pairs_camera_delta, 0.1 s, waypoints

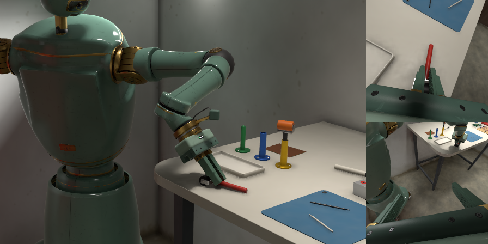R -542 -113 1680, 80 56 20, 22 4 -97, 110. L 86 138 1490, 54 83 -14, -55 22 -81, 11. Camera 561, 1 -96 -27

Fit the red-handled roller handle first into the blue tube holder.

R: position x=+0 y=+0 z=+0 | L: position x=+5 y=-48 z=-7 rotation rx=-2.7 ry=-5.2 rz=+2.8 grip=-10
